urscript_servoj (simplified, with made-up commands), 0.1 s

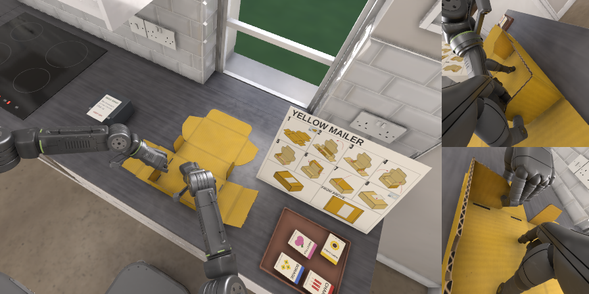R joints 41 16 -54 78 48 -56 -13, 548 11 8, 1 1 -100, 57 82 1, 64, tips 12 -13 101, 13 91 103, 5 37 63, -8 34 55, -18 33 50. L joints 61 42 -84 87 95 -40 -57, 527 107 32, 19 -3 -98, -9 100 -5, 0, tips 15 -29 90, 16 -43 92, 5 -38 53, -9 -35 47, -18 -35 43. Torso joints 850. Base. Camera 290 -220 844, 46 20 -87, 48 -88 5
right: servoj([0.7204, 0.2730, -0.9482, 1.3531, 0.8462, -0.9823, -0.2205])
right: rq_move(54)
right: set_thumb([0.012, -0.013, 0.101])
right: set_index([0.013, 0.091, 0.103])
right: set_middle([0.005, 0.037, 0.063])
right: set_ring([-0.008, 0.034, 0.055])
right: set_little([-0.018, 0.033, 0.050])
left: servoj([1.0562, 0.7350, -1.4598, 1.5199, 1.6506, -0.7049, -0.9866])
left: rq_move(255)
left: set_thumb([0.015, -0.029, 0.090])
left: set_index([0.016, -0.043, 0.092])
left: set_middle([0.005, -0.038, 0.053])
left: set_ring([-0.009, -0.035, 0.047])
left: set_little([-0.018, -0.035, 0.043])
set_torso([0.850])
set_base([0.000, 0.000, 0.0000])

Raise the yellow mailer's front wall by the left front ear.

right: servoj([0.7149, 0.2638, -0.9554, 1.3209, 0.8497, -0.9723, -0.2349])
right: rq_move(47)
right: set_thumb([0.016, -0.014, 0.100])
right: set_index([0.016, 0.094, 0.101])
left: servoj([1.0635, 0.7353, -1.4550, 1.5180, 1.6564, -0.7170, -0.9809])
left: rq_move(249)
left: set_thumb([0.015, -0.026, 0.090])
left: set_index([0.016, -0.045, 0.093])
left: set_little([-0.018, -0.034, 0.044])
set_torso([0.849])
set_base([0.000, 0.000, 0.0003])
